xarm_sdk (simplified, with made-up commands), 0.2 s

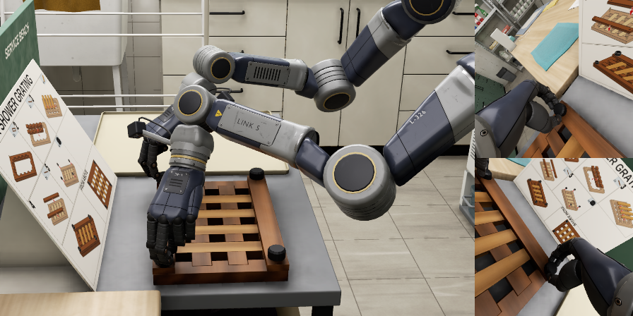R 605 -152 930, 0 0 -100, 91 42 0, 20, tips 12 30 124, 23 65 125, 4 65 125, -10 42 56, -22 42 51. L 601 154 933, 0 1 -100, -37 -93 0, 19, tips 13 -30 124, 21 -66 125, 7 -61 125, -10 -43 56, -22 -42 51. Base. Camera 580 1158 1545, -8 -91 -41, -100 8 2
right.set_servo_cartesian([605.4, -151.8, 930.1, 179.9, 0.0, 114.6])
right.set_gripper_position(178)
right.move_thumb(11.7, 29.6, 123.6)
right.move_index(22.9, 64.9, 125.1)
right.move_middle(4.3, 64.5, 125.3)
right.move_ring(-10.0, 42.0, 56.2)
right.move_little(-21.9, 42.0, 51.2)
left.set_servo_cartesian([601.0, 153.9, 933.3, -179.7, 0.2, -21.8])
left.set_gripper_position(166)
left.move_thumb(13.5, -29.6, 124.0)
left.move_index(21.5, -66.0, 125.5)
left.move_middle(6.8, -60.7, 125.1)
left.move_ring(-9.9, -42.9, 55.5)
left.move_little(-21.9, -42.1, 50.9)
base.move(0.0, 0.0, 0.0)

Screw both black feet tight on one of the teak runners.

right.set_servo_cartesian([606.0, -152.8, 930.4, 179.9, 0.0, 104.6])
right.set_gripper_position(48)
right.move_thumb(19.5, 66.5, 106.6)
right.move_index(20.4, 45.0, 117.4)
right.move_middle(4.9, 45.7, 116.8)
right.move_ring(-10.5, 41.5, 56.8)
right.move_little(-21.6, 42.0, 51.1)
left.set_servo_cartesian([601.4, 154.2, 932.6, -179.9, 0.1, -21.8])
left.set_gripper_position(37)
left.move_thumb(17.9, -67.4, 106.1)
left.move_index(19.9, -41.8, 115.6)
left.move_middle(5.9, -46.4, 118.7)
left.move_ring(-10.0, -43.1, 55.2)
left.move_little(-21.5, -42.1, 50.9)
base.move(0.0, -0.1, 0.0)
